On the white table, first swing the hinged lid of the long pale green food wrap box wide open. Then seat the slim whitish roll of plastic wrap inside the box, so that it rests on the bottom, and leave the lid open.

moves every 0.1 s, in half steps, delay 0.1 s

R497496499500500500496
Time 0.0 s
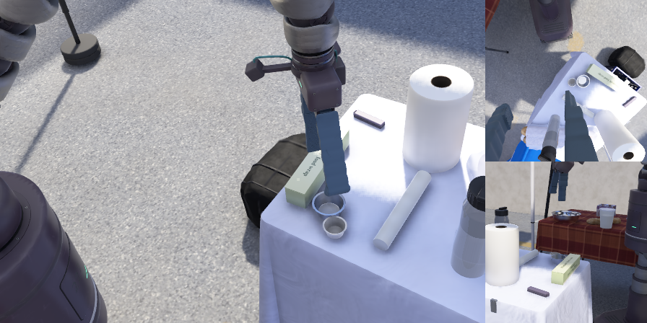C545 R509673424501600500485500599116e460564411

R494506510497496499500
R494518526493490495492
R492532548489484492500
R490542565484480488492
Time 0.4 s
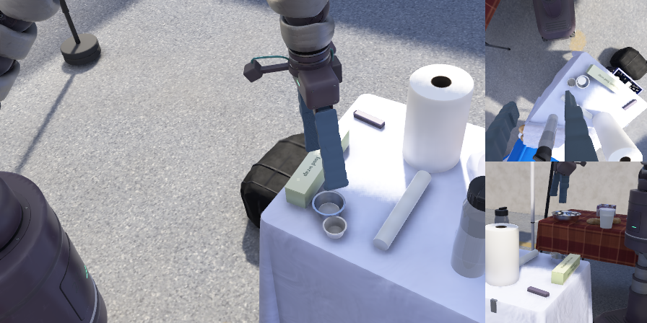C545 R508678429503600495478505597105e459566419

R490548577482476487500
R489550579482474487491
R492552580482472485500
R491550578482472485492
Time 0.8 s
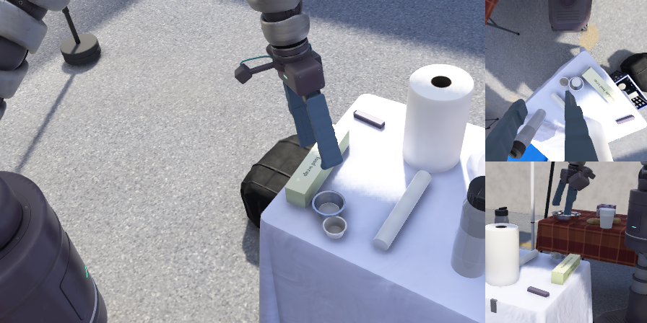C545 R506690447514597482461522589089e453576441

R490550577483474486500
R489554579483474486492
R489552575482474485500
R490552577483474486492
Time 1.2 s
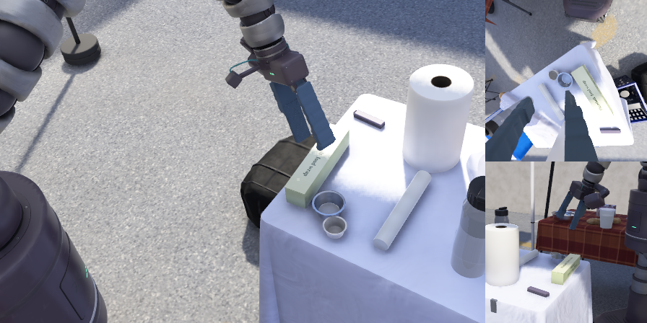C545 R504703466530591471447542574071e445591460

R491554578483472486500
R492560576484474488492
R491564567483474486500
R499564551485474485494
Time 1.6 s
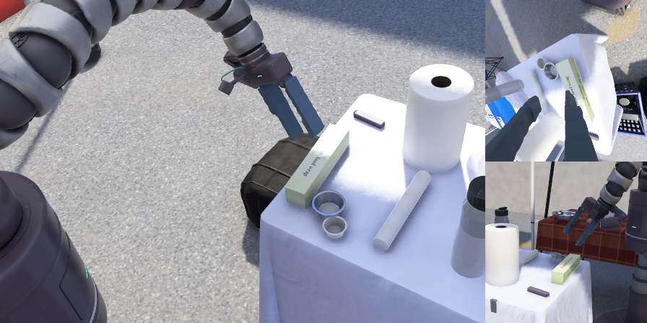C545 R502717482544583465439556555056e440612472

R501562531484474488500
R504552516487478489500
R505532504492484491500
R502510499
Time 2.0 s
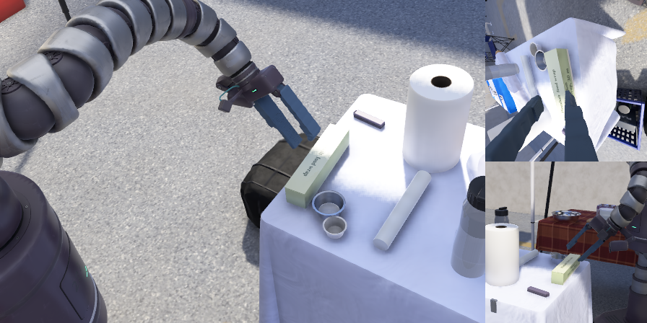C545 R503727486554576465436565541053e437628476

hold
hold
hold
hold
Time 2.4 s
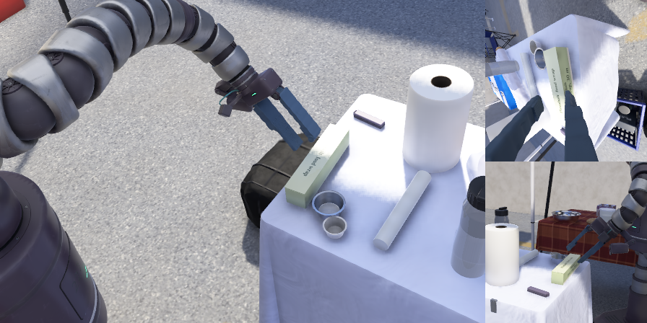C545 R503727486555576465436565542053e437628476

hold
R498494497
hold
R498494497
hold
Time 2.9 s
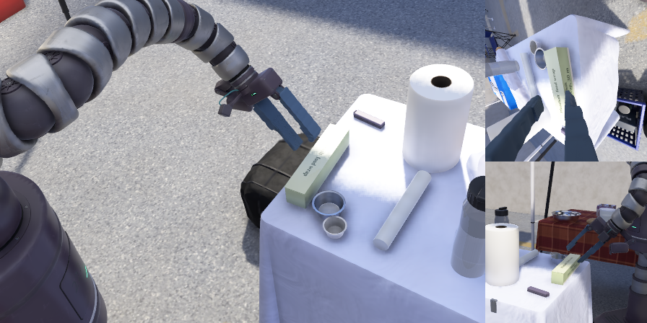C545 R503727485555576465436565542053e436628476

hold
R505510493
R512522489
R514526488
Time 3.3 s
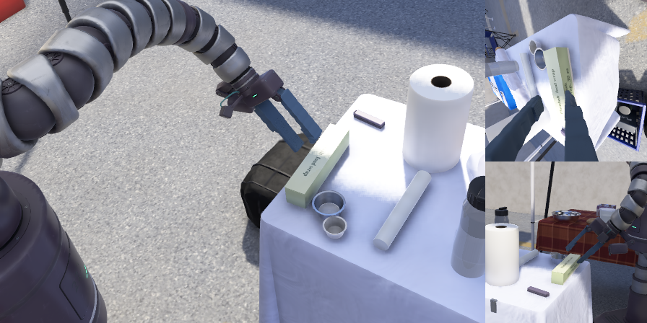C545 R504730484554576465436565542053e438630475

R514522488
R510516490
R508506493
R504496495
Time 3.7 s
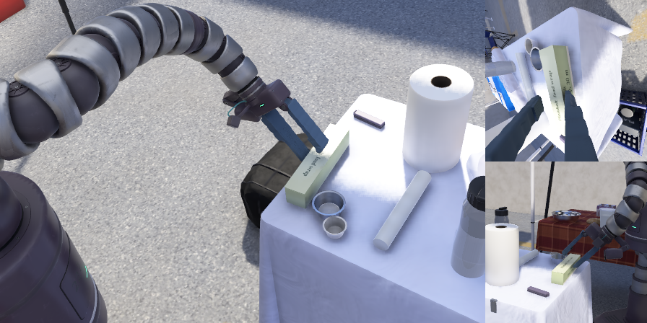C545 R507734483554576465436565542053e440634474

R502488495
R502478495
R500472496501500502500
R502470495
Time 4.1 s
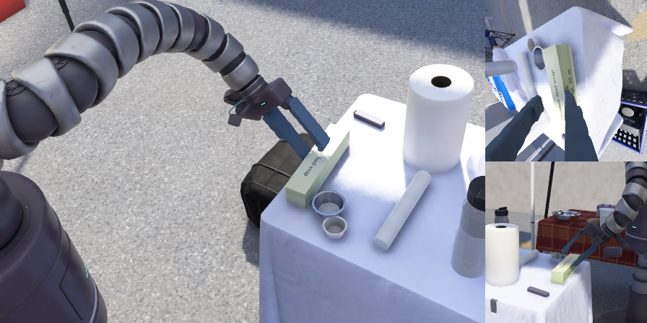C545 R508730482554577466436564542053e440630474

R506470494
R508474493
R508480493
R508490493
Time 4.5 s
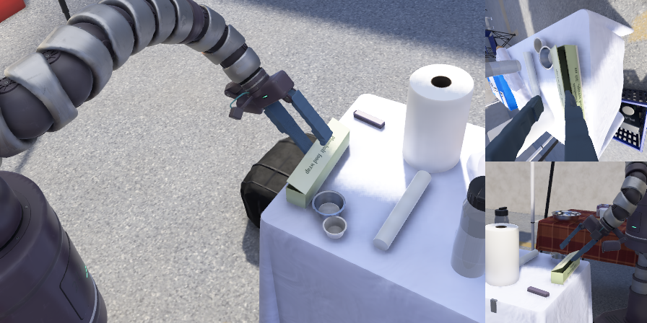C545 R510725481554577466435564542053e441626473

R508498493
R508494493
R509482491
R512476489
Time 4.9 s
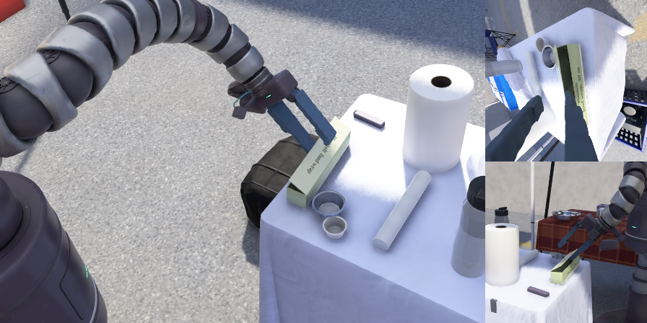C545 R512724480554577466435564542053e442625472

R516476488
R520478487
R522480486
R521484484
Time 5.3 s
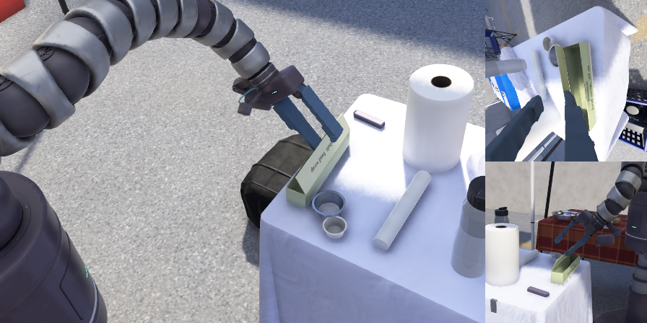C545 R516720477554577466435564542053e444621470

R521488484
R519494485
R517500486
R514504488
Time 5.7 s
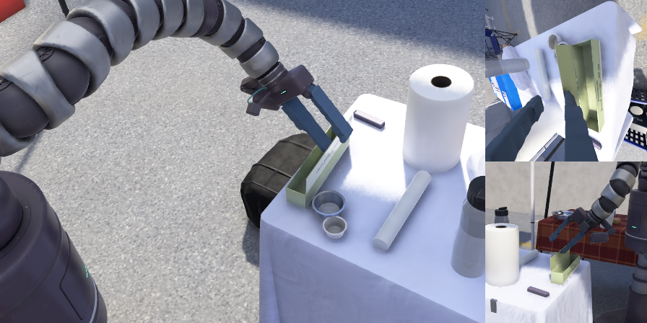C545 R521720474554577465435564542053e447621468

R512504489
R509504491
R506504494
hold
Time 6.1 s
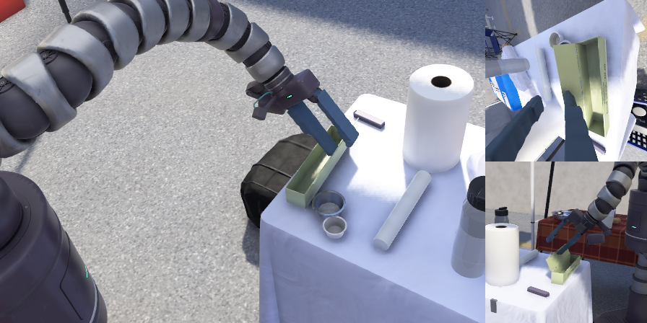C545 R523722473554577465436564542053e449623467

R499498498
hold
hold
R498478497
R500458491
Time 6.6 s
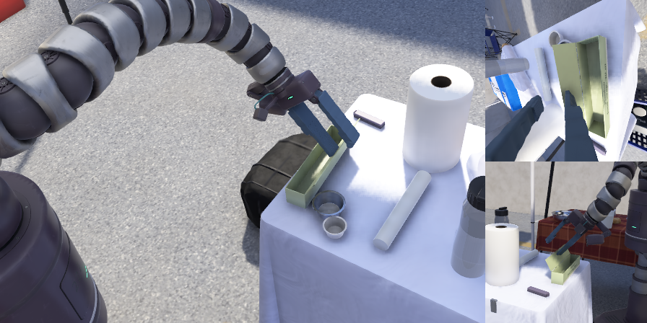C545 R523722473554577465435564542053e449622467

R507456467505500504500
R515470437509502511500
R519488416512504518500
R522498412514504522500
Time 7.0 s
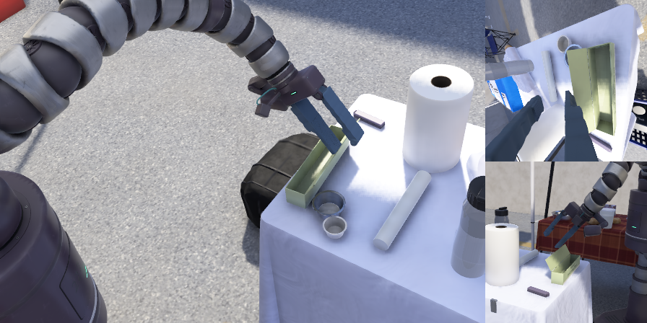C545 R526715461548582470432557546053e453609460

R519506411514504522500
R520506413514502522500
R519512411514502522500
R521522415516504521500
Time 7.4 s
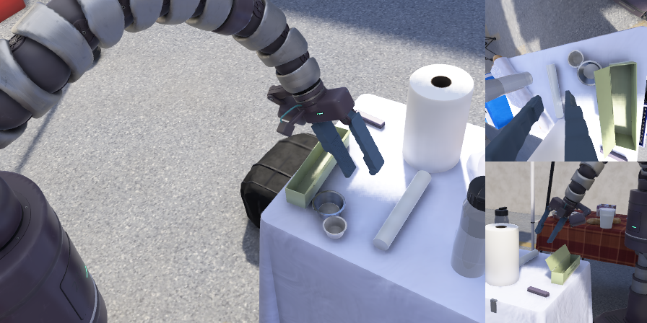C545 R530717444535591477425541552053e467603442

R519538423515504519500
R515550437513502520500
R510548456512502516500
R508538473509502511500
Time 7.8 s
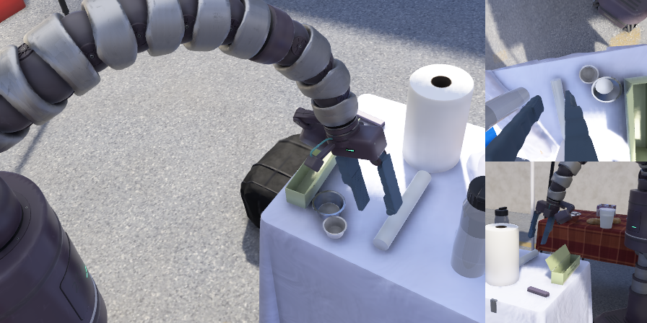C545 R535727429518598488421521558053e479611425

R499522487506502506500
R501502497
hold
hold
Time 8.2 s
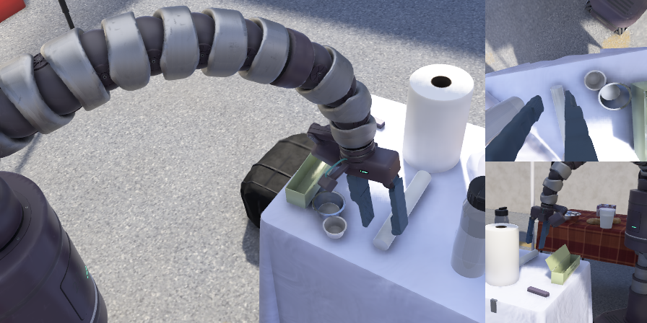C545 R535731427515599491421517559053e481614422

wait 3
R498496501
hold
R500496500
hold
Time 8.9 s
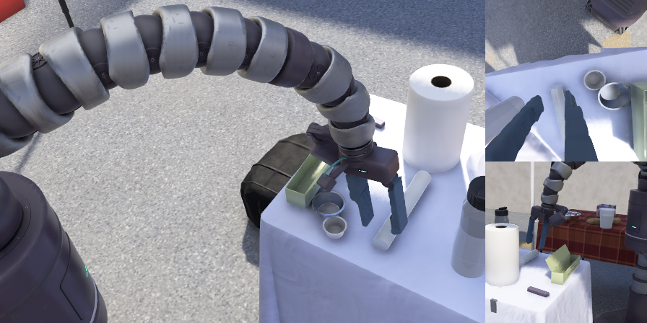C545 R535731427515598491421517559053e481614423

hold
R503518496
R509540492498500501500
R510552490
R509546491500498500491
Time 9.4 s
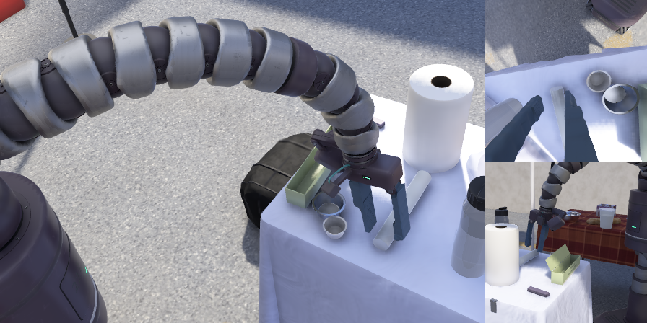C545 R537738426513599490421517559053e483622422

R507524492
R503508494
hold
R499498498499500498479
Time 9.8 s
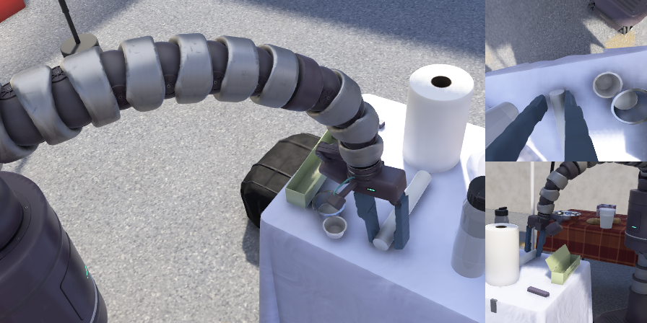C545 R538742425514599490420517558041e484626421

hold
R498496501
hold
hold
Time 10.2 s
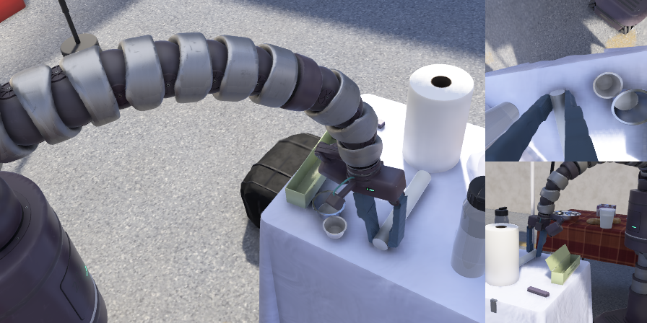C545 R538742425514598490421518558032e483626422

hold
R499474498
R497446499
R493420504
R487406510
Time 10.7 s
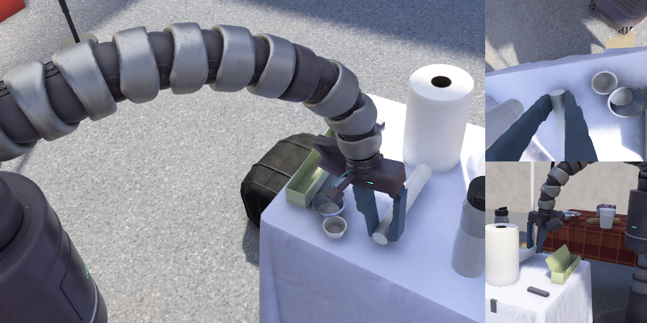C545 R537733425515598490421518558032e482617422

R468408525498498501500
R451424539
R435446552498498501500
R426464560498498501500
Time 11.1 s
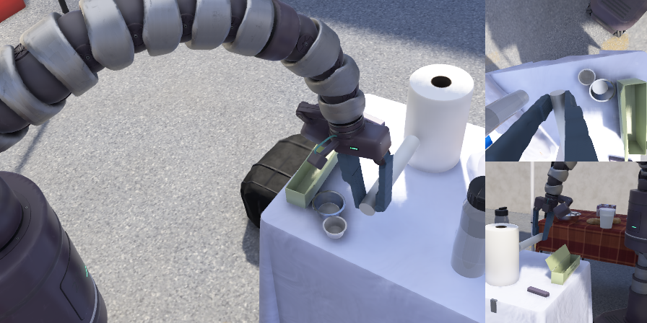C545 R526716435517598489420520556032e474599428

R419480564497496502500
R422482562
R433488551499498503500
R453490538
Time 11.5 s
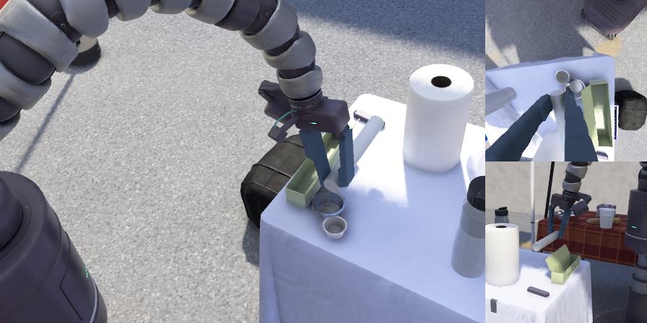C545 R511714447517598487419521554032e463593439

R473492522
R490494506500500500500
hold
hold
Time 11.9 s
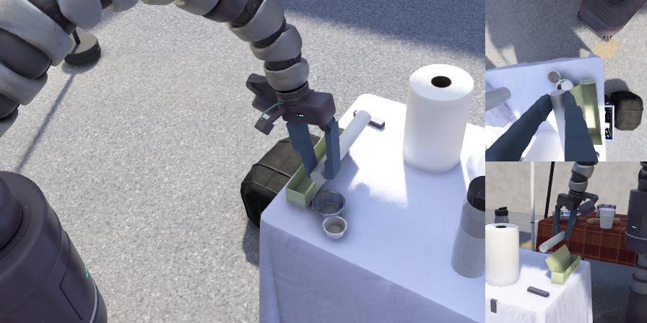C545 R509713448516598487419521554032e460592442

R480496509503498501500
R460496522504498503500
R441496533500498504500
R435500539495498507500
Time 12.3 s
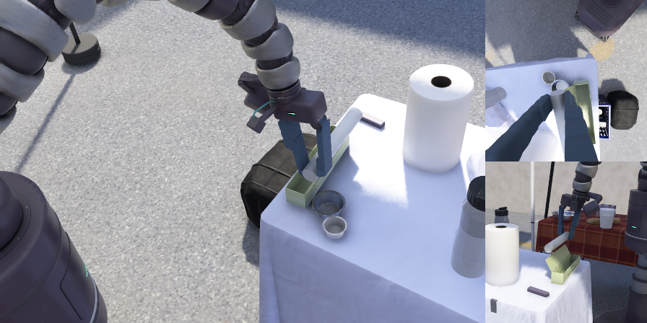C545 R500713454514598488417519553032e456590446

R451512535488500511500
R472524525484500513500
R492538518484500513500
R502546512487500510500
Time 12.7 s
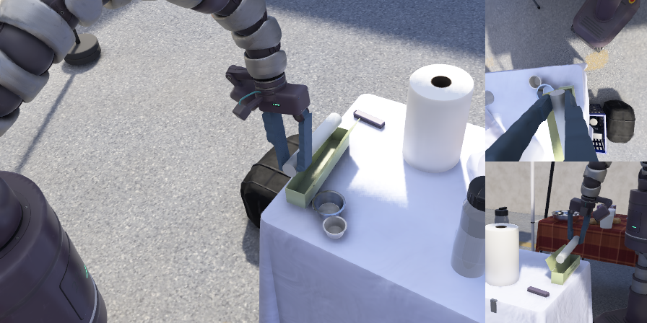C545 R495719459506597477416517551032e456599455

R508546509493500504500
R508540509
R505530509
R503524505
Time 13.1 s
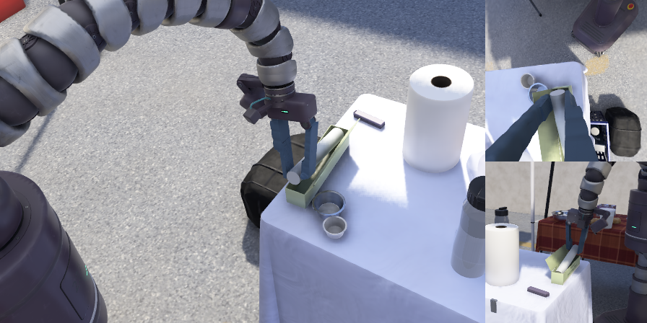C545 R496728462503596473416517551032e460611458

R503510505
R502502503502500499510
R500496500500500500504
hold
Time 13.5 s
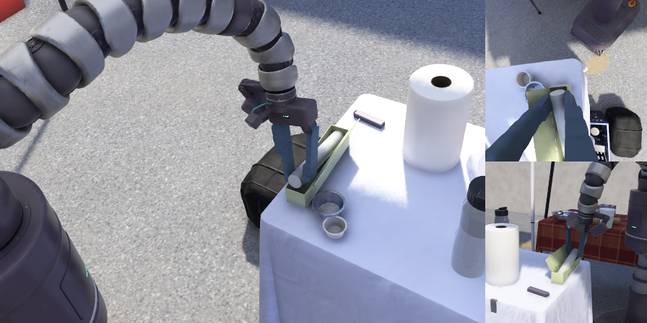C545 R497730463504596473416517551041e461613458

hold
hold
hold
R499498498
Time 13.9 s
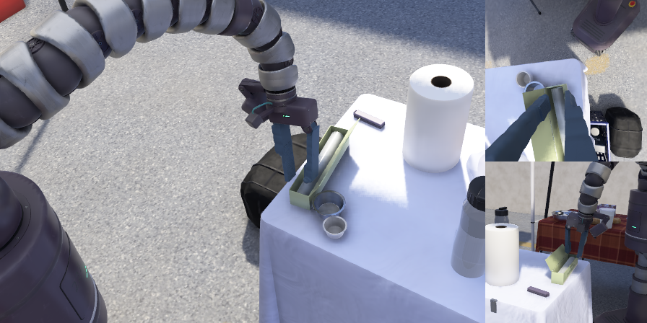C545 R497730463504596473416517551036e461613458

hold
hold
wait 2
R496474500
R489448501
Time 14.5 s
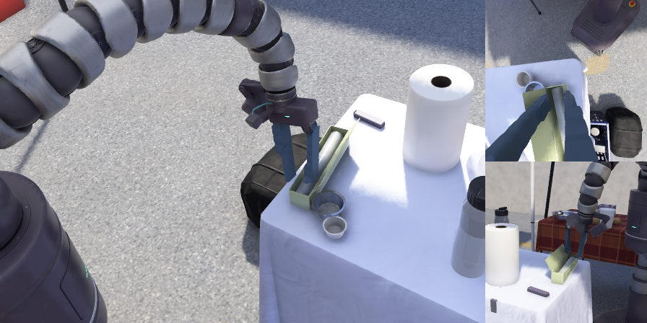C545 R497729463504596473416517551036e460612458

R481424499
R468414493500500500516
R456410483
R452412479499500503536
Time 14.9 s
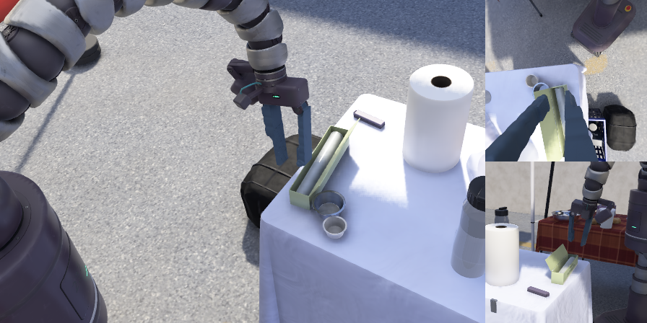C545 R489709461505597474416518550056e452594458

R459430480
R468448484
R479472491
hold
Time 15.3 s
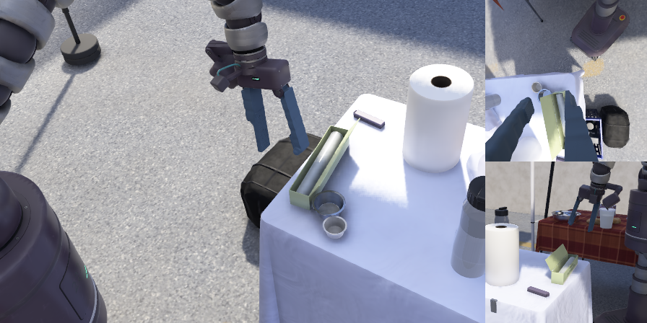C545 R484700459504597474415517551075e445583456

hold
hold
hold
hold
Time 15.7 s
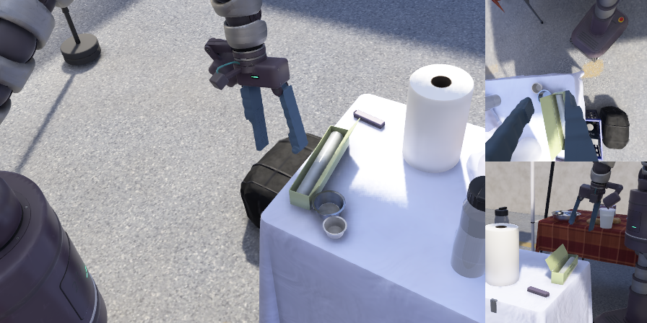C545 R484701459504596474415517551075e446584456

R498496497
hold
R498496497
hold
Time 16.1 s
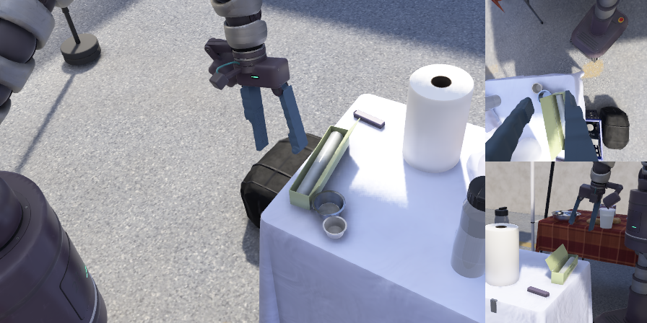C545 R484701459504596474415517551075e446583456

hold
hold
hold
hold
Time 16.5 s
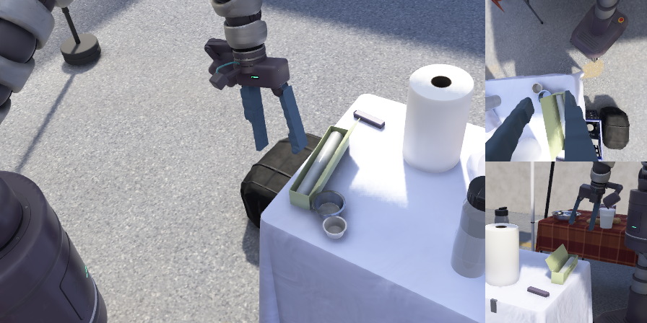C545 R484701459504596474415517551075e446583456

done
